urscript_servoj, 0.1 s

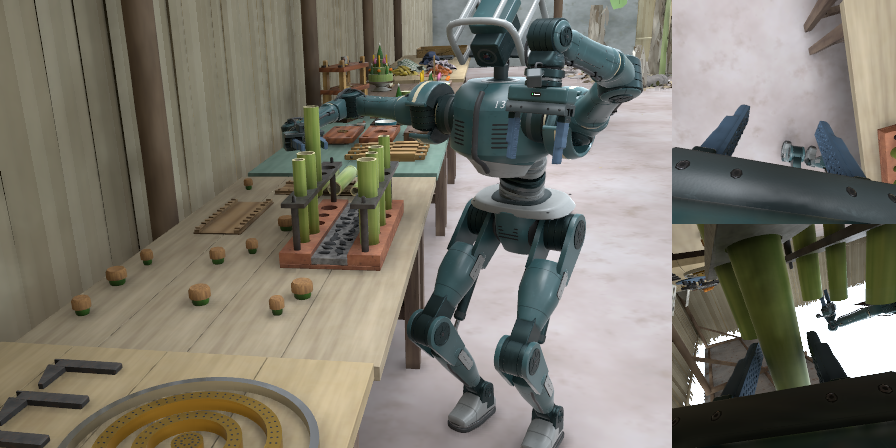R joints 80 98 -89 107 4 51 -100, 426 -330 996, 50 87 -2, -87 50 0, 52. L joints 124 38 -110 48 -72 99 10, 585 378 1075, 18 -1 -98, 3 -100 2, 77. Torso joints 264. Base. Camera 1745 952 1350, -70 -65 -30, -67 74 -5
servoj([1.3991, 1.7126, -1.5454, 1.8716, 0.0759, 0.8957, -1.7445]) # right
rq_move(135) # right
servoj([2.1643, 0.6582, -1.9248, 0.8332, -1.2539, 1.7215, 0.1712]) # left
rq_move(78) # left
set_torso([0.264])
set_base([0.000, 0.000, 0.0000])

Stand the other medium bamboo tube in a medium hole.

servoj([1.5069, 1.7229, -1.5005, 1.8813, -0.0124, 0.8914, -1.5542]) # right
rq_move(133) # right
servoj([2.1641, 0.6599, -1.9249, 0.8358, -1.2540, 1.7206, 0.1722]) # left
set_base([0.000, 0.000, -0.0003])
